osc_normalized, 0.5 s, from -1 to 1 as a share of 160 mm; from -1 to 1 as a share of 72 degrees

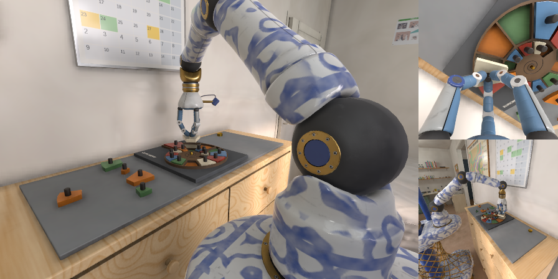R 575 -254 81, 0 0 -100, -26 97 0, 7, tips 0 -12 146, 10 6 146, -10 5 147. Base. Camera 25 283 266, 63 -73 -27, -76 -65 2

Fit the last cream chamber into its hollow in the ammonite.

[0.004, -0.021, -0.091, 0.000, 0.000, 0.000, 1.00, 0.000, 0.000, 0.000, 0.000, 0.000, 0.000, 0.000, 0.000, 0.000, 0.000, 0.000, 0.000]
